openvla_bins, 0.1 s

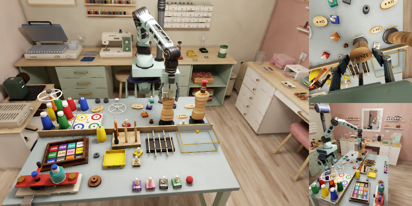R 85 -28 1143, -2 82 57, 100 -3 9, 86. Base. Camera 1683, 3 -82 -57

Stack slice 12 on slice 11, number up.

128 128 128 128 128 128 171 128 128 128
